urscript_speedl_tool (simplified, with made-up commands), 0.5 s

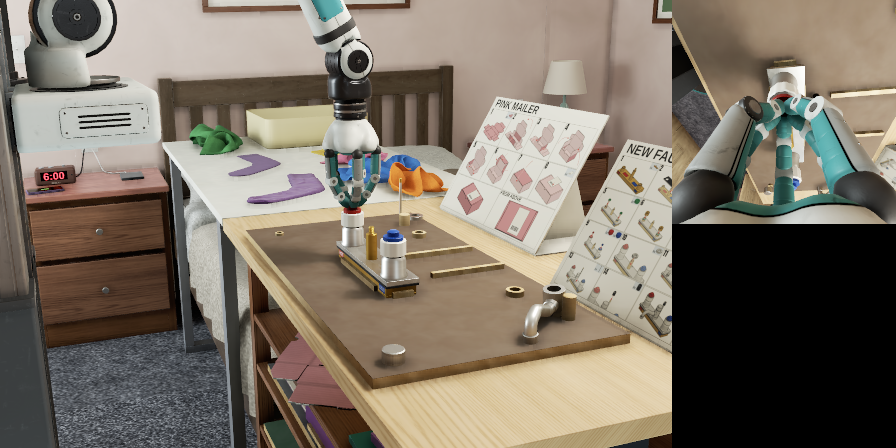R 22 324 1391, 0 100 0, 76 0 -65, 7, tips 0 -11 147, 12 -4 147, 7 9 147, -7 9 147, -11 -4 147. Base. Camera 457, -1 26 97, 100 2 0

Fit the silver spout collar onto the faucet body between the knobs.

speedl(in_tool([0.001, 0.000, -0.057, 0.00, 0.00, 0.00]), a=5)
rq_move(220)
set_thumb([0.000, -0.009, -0.002])
set_index([0.012, -0.005, 0.003])
set_middle([0.008, 0.009, 0.000])
set_ring([-0.007, 0.010, 0.000])
set_little([-0.013, -0.004, 0.000])
set_base([0.000, 0.000, 0.000])
